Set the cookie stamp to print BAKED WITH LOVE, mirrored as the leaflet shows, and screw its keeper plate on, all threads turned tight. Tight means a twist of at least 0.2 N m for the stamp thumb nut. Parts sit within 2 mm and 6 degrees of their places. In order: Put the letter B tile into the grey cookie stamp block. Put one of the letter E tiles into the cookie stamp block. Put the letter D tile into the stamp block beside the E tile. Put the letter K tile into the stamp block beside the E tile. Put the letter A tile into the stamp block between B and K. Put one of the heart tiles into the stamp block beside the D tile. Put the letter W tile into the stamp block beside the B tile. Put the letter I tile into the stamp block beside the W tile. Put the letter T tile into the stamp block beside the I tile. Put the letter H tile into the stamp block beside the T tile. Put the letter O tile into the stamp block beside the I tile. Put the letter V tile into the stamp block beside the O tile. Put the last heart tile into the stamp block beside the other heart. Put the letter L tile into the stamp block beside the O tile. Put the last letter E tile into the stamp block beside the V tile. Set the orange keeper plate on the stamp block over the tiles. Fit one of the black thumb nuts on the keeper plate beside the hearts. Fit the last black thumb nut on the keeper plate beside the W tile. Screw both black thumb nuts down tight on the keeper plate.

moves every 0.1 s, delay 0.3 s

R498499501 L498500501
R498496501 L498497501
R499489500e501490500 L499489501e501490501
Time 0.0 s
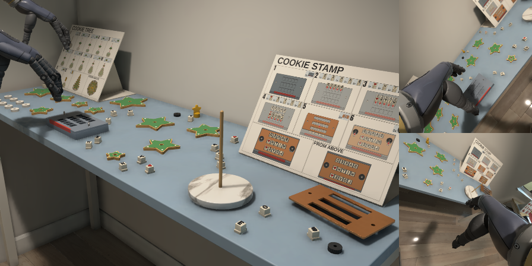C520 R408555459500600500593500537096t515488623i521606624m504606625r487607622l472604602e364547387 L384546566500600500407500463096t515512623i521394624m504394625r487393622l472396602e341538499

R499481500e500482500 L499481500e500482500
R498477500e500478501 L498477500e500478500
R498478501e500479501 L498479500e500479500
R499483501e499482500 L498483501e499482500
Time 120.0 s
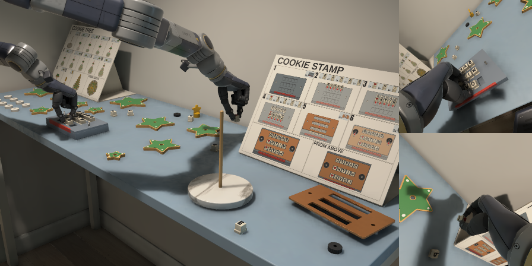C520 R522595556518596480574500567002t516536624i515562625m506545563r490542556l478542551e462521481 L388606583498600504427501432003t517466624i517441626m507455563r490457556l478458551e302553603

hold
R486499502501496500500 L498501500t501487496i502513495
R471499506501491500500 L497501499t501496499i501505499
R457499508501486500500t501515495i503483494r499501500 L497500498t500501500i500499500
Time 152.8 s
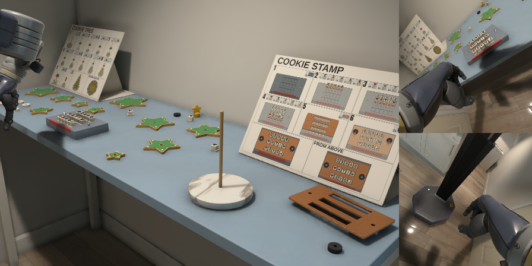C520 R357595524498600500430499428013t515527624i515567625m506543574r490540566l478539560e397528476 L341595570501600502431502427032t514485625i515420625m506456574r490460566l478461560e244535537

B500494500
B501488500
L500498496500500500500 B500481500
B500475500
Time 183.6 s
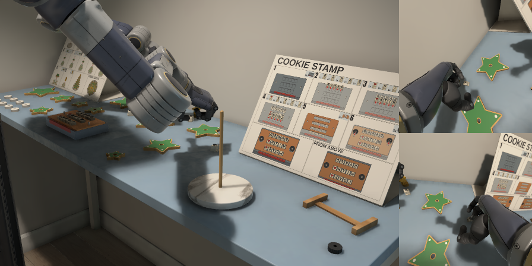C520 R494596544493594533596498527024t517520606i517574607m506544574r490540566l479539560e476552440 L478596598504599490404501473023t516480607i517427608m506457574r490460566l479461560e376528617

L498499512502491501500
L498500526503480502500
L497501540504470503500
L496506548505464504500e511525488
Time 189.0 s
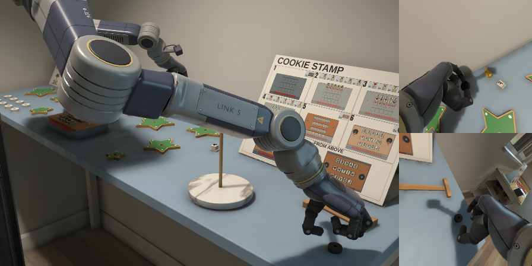C520 R555613417500600500599500485024t517520606i517574607m506544574r490540566l479539560e460532394 L476595623500600501437500422011t518472607i518436608m506455562r490458556l478458550e380540612

hold
hold
hold
L499500501
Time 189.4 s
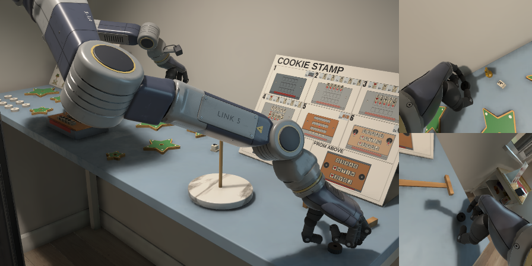C520 R555614417500600500599500485024t517520606i517574607m506544574r490540566l479539560e460533395 L476595623500600501437500422011t518472607i518436608m506455562r490458556l478458550e380540612

R499499501 L499500501
L499500501
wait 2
R503505502500501500500
R506509504
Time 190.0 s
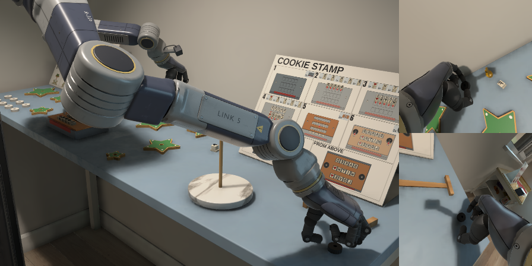C520 R555614418500600500599500485024t517520606i517574607m506544574r490540566l479539560e461533395 L476596624500600501437500422011t518472607i518436608m506455562r490458556l478458550e380540612

R504509504
R501506501
R500504500
R499502500
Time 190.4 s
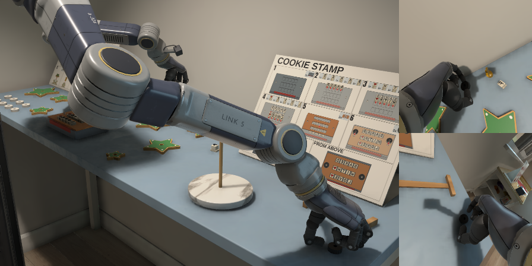C520 R557617419500600500599500484024t517520606i517574607m506544574r490540566l479539560e463535397 L476596624500600501437500422011t518472607i518436608m506455562r490458556l478458550e380540612

hold
hold
Ri499500501
Rt500504501i500496501 L500499498
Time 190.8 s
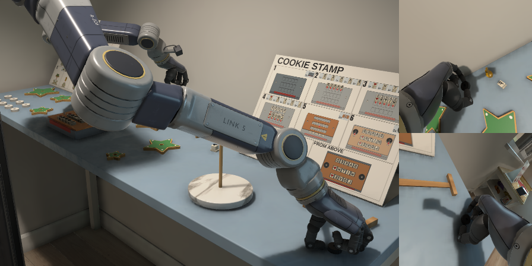C520 R557619419500600500599500484024t517520606i517574607m506544574r490540566l479539560e463535398 L476596624500600501437500422011t518472607i518436608m506455562r490458556l478458550e380540612

L502499487
Rt501504500i501495500 L505499473e510507498
Rt501503500i501495500 L509500458e517510497
Ri500495500 L512500447500501500500e525514494
Rt500502500i500495500 L514499441e530518490
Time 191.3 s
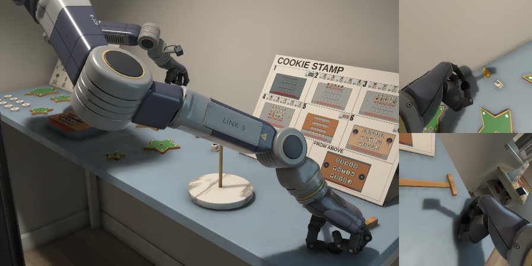C520 R557618419500600500599500484019t517523607i517570608m506544574r490540566l479539560e463535398 L477595620500600501437500422011t518472607i518436608m506455562r490458556l478458550e381540612

Rt500502500i500495501 L514499439500501500500e535518488
Rt500503499i501495500 L514500438e539517485
Rt500502499i501498499m500500499r500500499l500500499 L514500438499501500500e542516481
Rt500505498i501495497m500500497r500500497l501500497 L514500438e543515478
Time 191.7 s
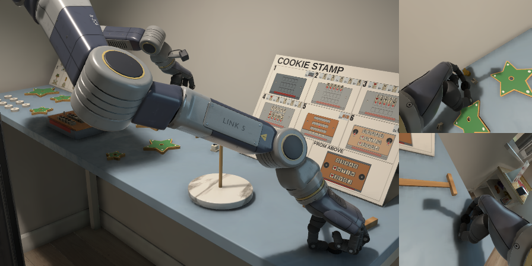C520 R557618419500600500599500484013t517526607i518565608m506544574r490540566l479539560e463535398 L483595593500600501436501423011t518472607i518436608m506455562r490458556l478458550e395548607

Rt500508497i501492496 L514500439500501500500e545513474
R499496501m500500497r500500497l501501497 L514500439e545510471
R499492500t501509497i502490496m500500497r500500497l501500497 L513500439500501500500e545506468
R499488500m500500497r500500497l500500498 L513499440499502500500e544502466
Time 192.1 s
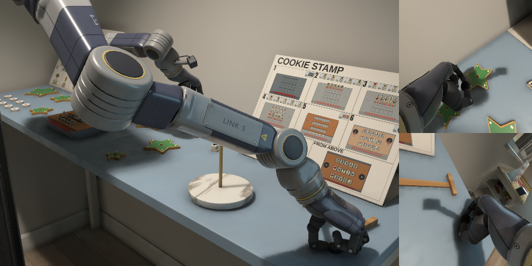C520 R557619419500600500599500484011t517528606i518564607m506544572r490540564l479539557e463535398 L490595566500600500435500424011t518472607i518436608m506455562r490458556l478458550e413555598

R499486501m500500497r500500497l500500498 L512499443e540498466
R499483500m500500497r500500497l500500498 L510500454e532496470
R499480500 L507500467500501499500e522496477
R498473502m500500497r500501498l500501498 L503499483e512498488
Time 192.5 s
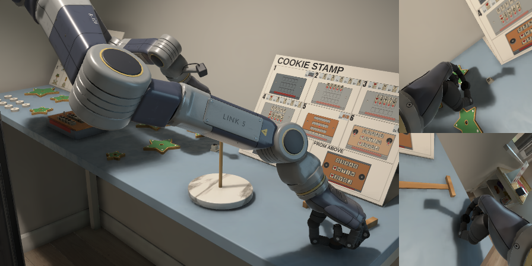C520 R557615419500600500599500484011t518528607i518564608m506544569r491540561l479539555e462534397 L495595543500600500434500425011t518472607i518436608m506455562r490458556l478458550e428556587

R498465504500499500500 L499499495e504499497
R493458512500492500500
R487453522500484500500m500501498r499501499l500501499e495473485
R481455531500478500500e495471485
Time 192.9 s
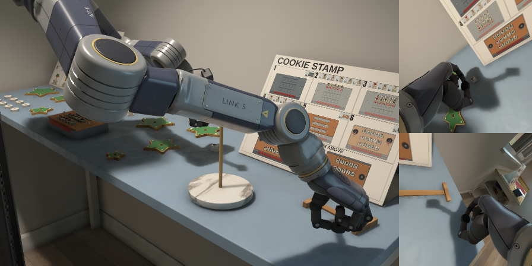C520 R557603419500600500599500485011t518528607i518564608m506544565r491541558l479540552e461529393 L498595531500600500434501425011t518472607i518436608m506455562r490458556l478458550e438555577

R477459538500473500500e496473488
R475462542500470501500r500502499l500501499
R474462542500469501500
R471463540501468500500
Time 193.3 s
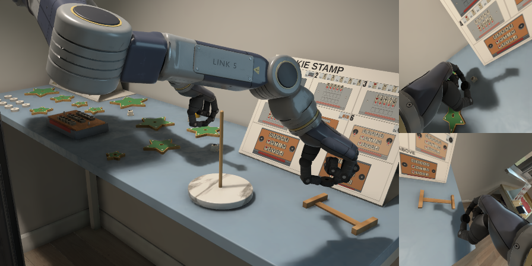C520 R550585431501600500599499516011t518528607i518564608m506545563r490541557l478541551e458517386 L498596531500600500433500425011t518472607i518436608m506455562r490458556l478458550e438555577

R468463537501468500500
R464463534500469501500e500487498
R462463533500469501500e499487497
R462464531501470500500e503491501
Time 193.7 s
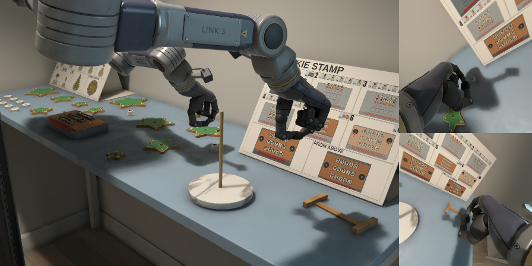C520 R540571446500600500584500554011t518528607i518564608m506545563r490543556l478542551e457511384 L498596531500600500433500425011t518472607i518436608m506455562r490458556l478458550e438555577

R465466528501472500500e505494502
R471473522501477501500e507495503
R478480517501483501500
R488489510500491500500
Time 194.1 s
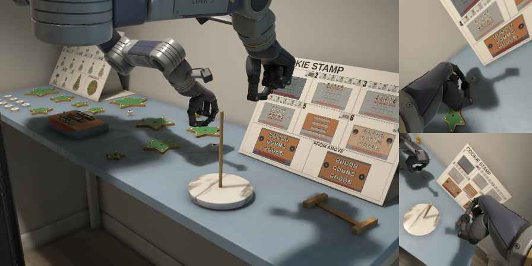C520 R524555460501600500553500585011t518528607i518564608m506545563r490543556l478542551e456506383 L498596531500600500433500425011t518472607i518436608m506455562r490458556l478458550e438555577

R496496504500497500500
hold
hold
hold
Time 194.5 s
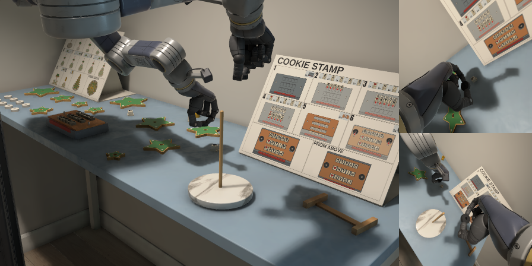C520 R517548466501600500534500594011t518528607i518564608m506545563r490543556l478542551e458504384 L498596531500600500433500425011t518472607i518436608m506455562r490458556l478458550e438555577

hold
R498499501 Lt502491496r500499500
hold
R498499501
hold
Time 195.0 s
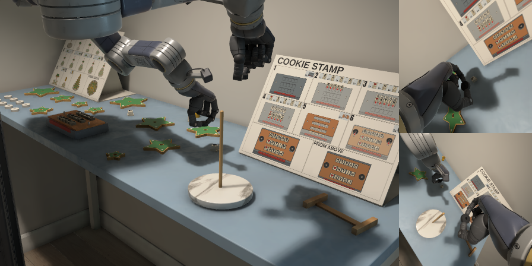C520 R517548466500600500534500594011t518528607i518564608m506545563r490543556l478542551e458504384 L498596531500600500433500425011t518472607i518436608m506455562r490457556l478458550e438555577

hold
hold
B496504504
B490510511
L497499503 B483518518
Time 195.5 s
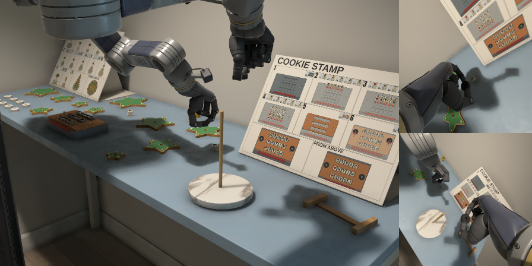C520 R517548466500600500534500594011t518528607i518564608m506545563r490543556l478542551e458504384 L498596531500600500433500425011t519472607i518436608m506455562r490457556l478458550e438555577

B476525525
B468531532
B463536538
B459540542
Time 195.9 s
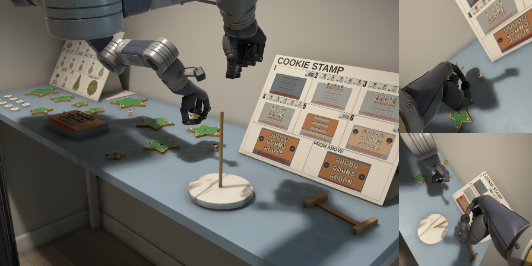C520 R510548477500600500529500596011t518528607i518564608m506545563r490543556l478542551e455503392 L488596541500600500437500422011t519472607i518436608m506455562r490457556l478458550e425555585

B455543546
B453545548
B452547549
B452547549
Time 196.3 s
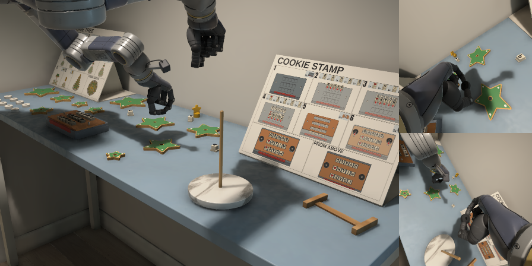C520 R489548503500600500517500599011t518528607i518564608m506545563r490543556l478542551e446504412 L459596565500600500448500415011t519472607i518436608m506455562r490457556l478458550e392555599

B453545548
B455542546
B459539542
B464535537
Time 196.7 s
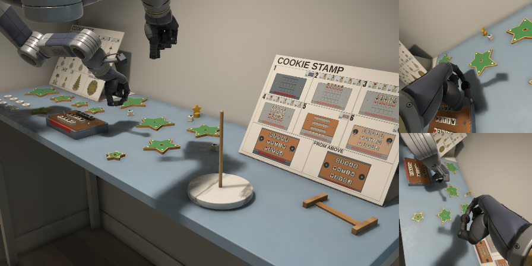C520 R460548531500600500502500600011t518528607i518564608m506545563r490543556l478542551e432504435 L422596588501600500461500408011t519472607i518436608m506455562r490457556l478458550e350555611

B470530531
B476524525
B483517518
B491510510
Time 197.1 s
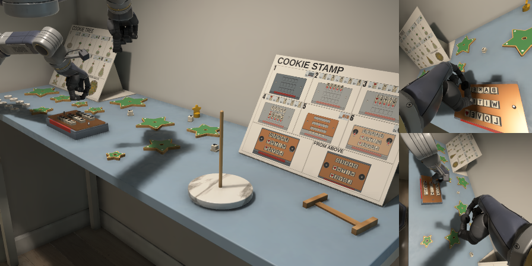C520 R438548548500600500491500600011t518528607i518564608m506545563r490543556l478542551e421504447 L394595600501600500471500404011t519472607i518436608m506455562r490457556l478458550e324555615

hold
hold
hold
hold
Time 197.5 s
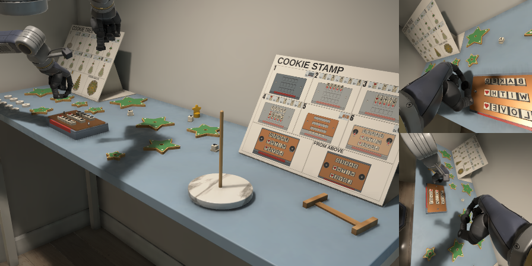C520 R428548555500600500487500599011t518528607i518564608m506545563r490543556l478542551e414504455 L381595604501600500475500403011t519472607i518436608m506455562r490457556l478458550e307555617

Ri501489495
Lt500492496
hold
hold
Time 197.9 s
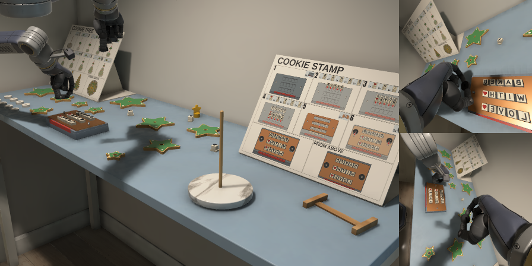C520 R429548554500600500487500599011t518528607i518564608m506545563r490543556l478542551e414504454 L382596604500600500475500403011t519472607i518436608m506455562r490457556l478458550e308555617

hold
hold
L497509500
L496518500
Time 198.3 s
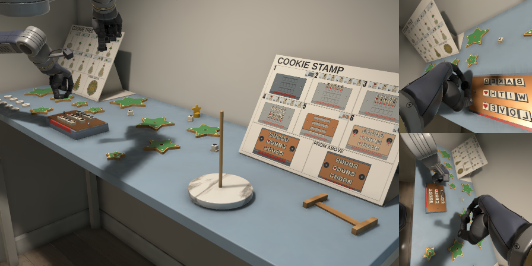C520 R429548554500600500487500599011t518528607i518564608m506545563r490543556l478542551e414504454 L382596604500600500475500403011t519472607i518436608m506455562r490457556l478458550e308555617

L496522500
L496520500
L497513500500500500500
hold
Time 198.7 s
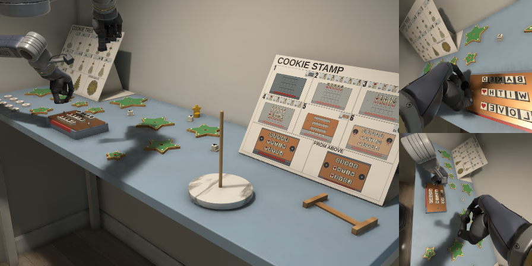C520 R428548554500600500487500599011t518528607i518564608m506545563r490543556l478542551e414504454 L381602604500600500475500403011t519472607i518436608m506455562r490457556l478458550e305557615

hold
hold
hold
L497500500
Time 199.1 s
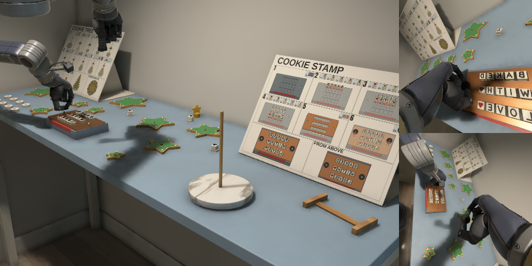C520 R429548554500600500487500599011t518528607i518564608m506545563r490543556l478542551e414504454 L381606604500600500475500403011t519472607i518436608m506455562r490457556l478458550e304558615

L496502499500499500500
L497504499
Rt499508497i502489494 L498504500
L499503500
L499503500
L499503499500504500500e498498504
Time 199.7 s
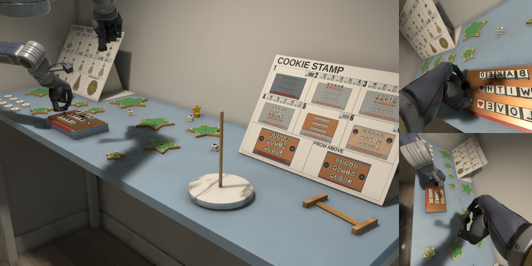C520 R429548554500600500487500599011t518528607i518564608m506545563r490543556l478542551e414504454 L380607604500600500476500403011t519472607i518436608m506455562r490457556l478458550e304559614

L499504500500509500500
L499503501500517500500
L499501501499525500500
L499500501500531499500e477491521
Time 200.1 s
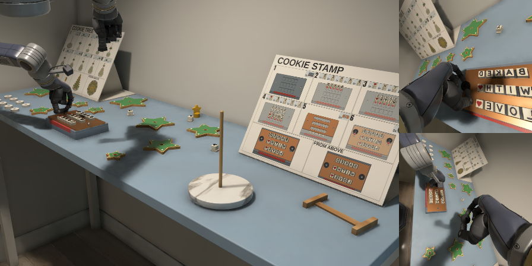C520 R429548554500600500487500599011t518528607i518564608m506545563r490543556l478542551e414504454 L380608603500600500472500404011t518472607i518436608m506455562r490457556l478458550e302558615

L500500501500535499500
L500500501500537500500e479479529
L500500501500538500500
L500500501500537500500
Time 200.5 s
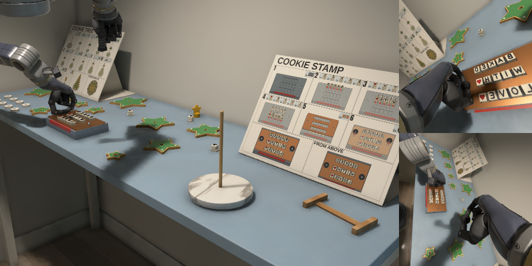C520 R428548554500600500487500599011t518528607i518564608m506545563r490543556l478542551e414504454 L380609604500600500437500422011t519472607i518436608m506455562r490457556l478458550e293555623

L500500501500533500500e496467527
L500500501499520500500
L500500501499507500500
hold
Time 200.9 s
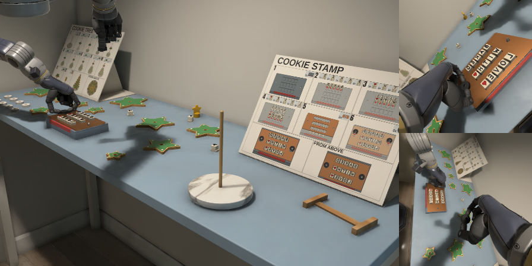C520 R428548554500600500487500599011t518528607i518564608m506545563r490543556l478542551e414504455 L380609604500600500405500467011t519472607i518436608m506455562r490457556l478458550e288543636

hold
R494510504500502500500 Lt499496498i500505498
R489523510500505500500 Lt500501500i500501500
R484535516500508500500 L500499501t500502500i500499500
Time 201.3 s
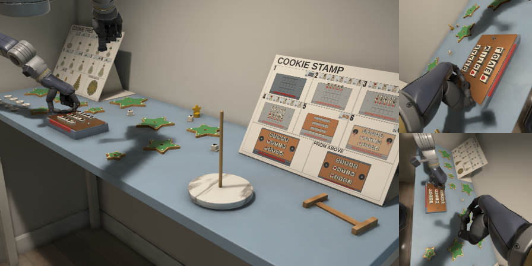C520 R428548554500600500487500599011t518528607i518564608m506545563r490543556l478542551e414504454 L381609604500600500402500479011t519472607i518436608m506455562r490457556l478458550e288540637

R481543519500511500500e506511512 L499497501t500503500i500497500
R478549521500512499500e508513516 L499492500t500504501i500496500
R476551522500512499500 L499485499t498505500i499493500m500501503r500501502l500501501
R476551522501512500500 L499478499t498503499m500501506r500500504l501502505
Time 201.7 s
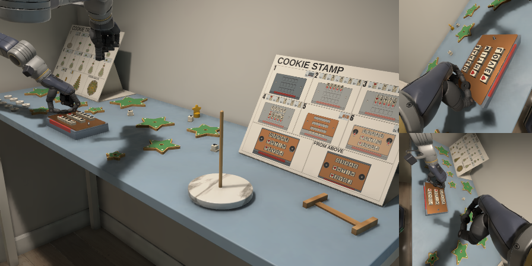C520 R424560559500600500496500600011t518528607i518564608m506545563r490543556l478542551e416508458 L381609604500600500402500479014t519474607i518435608m506455562r490457556l478458550e288540637

R477551521501511499500 L498475500t498501499r500501504l500501504
R479552519500510499500 L495477503500494500500m500500506r500503504l501502504
R483550515500509499500 L492482507500486500500m500500506r500502504l501501504e496501499
R490542508 L486490512500476500500m500501505r500501505l501501504e493511493
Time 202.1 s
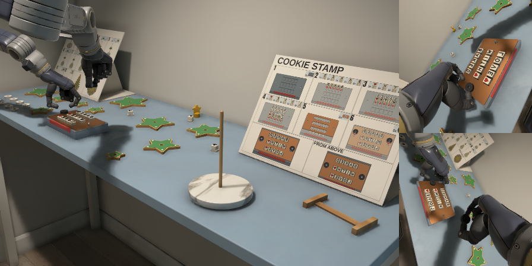C520 R416580568499600500512500599011t518528607i518564608m506545563r490543556l478542551e418517464 L381603604500600500402500479021t518478607i517429608m506456565r490458558l478459552e288538639

R496532503501502499500 L481496517500468500500e492520487
R499518500 L479498520500463500500e494523485
R499505499 L478499521501462500500r500500501l500500501e498521484
R499499499500500500500 L479500520501463501500e501519484
